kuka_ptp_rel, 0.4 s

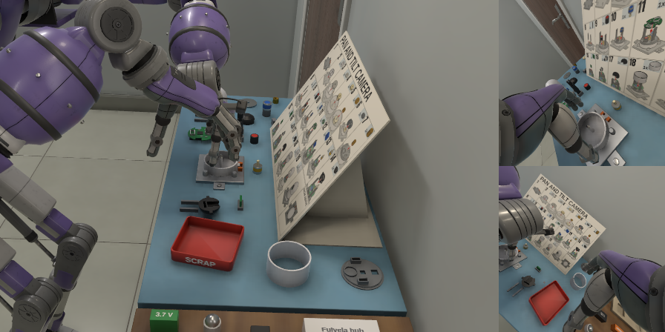R joints 95 56 -40 118 69 -89 29, 518 -207 223, 0 0 -100, 94 34 0, 96, tips 15 -12 123, 21 106 124, 4 106 125, -13 107 122. L joints 126 10 -111 89 84 -105 162, 505 67 58, 0 0 -100, -8 -100 0, 87, tips 15 4 124, 24 -98 125, 6 -98 125, -10 -41 62. Torso joints 352. Base. Camera 697 -851 633, -12 83 -55, 98 17 6

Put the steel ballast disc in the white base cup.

L: PTP_REL {A1 1.33, A2 0.46, A3 1.21, A4 0.57, A5 0.92, A6 -1.44, A7 -0.45}
L: GRIP(84.5)
L: SET_thumb({thumb_x 0.0, thumb_y -1.1, thumb_z 0.0})
L: SET_ring({ring_x 0.0, ring_y 0.2, ring_z 1.0})
